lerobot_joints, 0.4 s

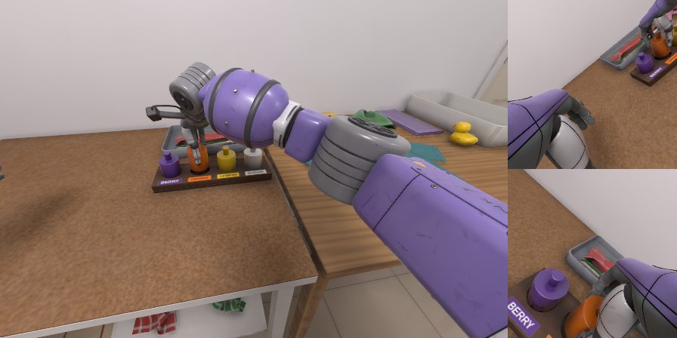R joints 122 4 -74 55 54 -71 40, 716 44 77, 2 0 -100, 98 19 2, 44, tips 15 12 125, 21 71 126, 4 73 125, -13 66 122. L joints 134 82 -77 108 85 -73 20, 524 364 161, 3 -1 -100, -99 14 -3, 72, tips 15 -3 124, 21 -90 126, 4 -90 125, -13 -91 121. Torso joints 269. Base. Head -11 35. Camera 213 -17 367, 80 -16 -58, -20 -98 0
{"right_j1.pos": 122.3, "right_j2.pos": 4.3, "right_j3.pos": -74.1, "right_j4.pos": 55.2, "right_j5.pos": 54.0, "right_j6.pos": -70.8, "right_j7.pos": 40.1, "right_grip.pos": 46, "right_thumb_x.pos": 15.3, "right_thumb_y.pos": 12.4, "right_thumb_z.pos": 124.7, "right_index_x.pos": 21.2, "right_index_y.pos": 70.8, "right_index_z.pos": 125.8, "right_middle_x.pos": 3.9, "right_middle_y.pos": 72.8, "right_middle_z.pos": 125.3, "right_ring_x.pos": -12.7, "right_ring_y.pos": 65.5, "right_ring_z.pos": 121.9, "left_j1.pos": 134.2, "left_j2.pos": 81.5, "left_j3.pos": -77.0, "left_j4.pos": 108.1, "left_j5.pos": 85.3, "left_j6.pos": -72.9, "left_j7.pos": 19.6, "left_grip.pos": 75, "left_thumb_x.pos": 14.9, "left_thumb_y.pos": -3.1, "left_thumb_z.pos": 124.5, "left_index_x.pos": 20.7, "left_index_y.pos": -90.3, "left_index_z.pos": 125.7, "left_middle_x.pos": 4.1, "left_middle_y.pos": -90.1, "left_middle_z.pos": 125.4, "left_ring_x.pos": -12.6, "left_ring_y.pos": -90.7, "left_ring_z.pos": 121.4, "t1.pos": 268.7, "forward.pos": 0.0, "left.pos": 0.0, "turn_left.pos": 0.0, "pan.pos": -11.4, "tilt.pos": 35.4}

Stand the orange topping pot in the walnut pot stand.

{"right_j1.pos": 121.9, "right_j2.pos": 4.1, "right_j3.pos": -74.3, "right_j4.pos": 55.2, "right_j5.pos": 53.7, "right_j6.pos": -70.4, "right_j7.pos": 40.3, "right_grip.pos": 31, "right_thumb_x.pos": 16.2, "right_thumb_y.pos": 28.4, "right_thumb_z.pos": 123.2, "right_index_x.pos": 21.0, "right_index_y.pos": 59.7, "right_index_z.pos": 123.6, "right_middle_x.pos": 4.2, "right_middle_y.pos": 67.7, "right_middle_z.pos": 124.0, "right_ring_x.pos": -12.6, "right_ring_y.pos": 64.9, "right_ring_z.pos": 121.8, "left_j1.pos": 134.2, "left_j2.pos": 81.5, "left_j3.pos": -77.0, "left_j4.pos": 108.1, "left_j5.pos": 85.3, "left_j6.pos": -72.9, "left_j7.pos": 19.6, "left_grip.pos": 76, "left_thumb_x.pos": 15.0, "left_thumb_y.pos": -2.8, "left_thumb_z.pos": 124.5, "left_index_x.pos": 20.6, "left_index_y.pos": -90.3, "left_index_z.pos": 125.7, "left_middle_x.pos": 4.2, "left_middle_y.pos": -90.0, "left_middle_z.pos": 125.3, "left_ring_x.pos": -12.6, "left_ring_y.pos": -90.9, "left_ring_z.pos": 121.2, "t1.pos": 268.7, "forward.pos": 0.2, "left.pos": 0.1, "turn_left.pos": 0.0, "pan.pos": -11.4, "tilt.pos": 35.4}
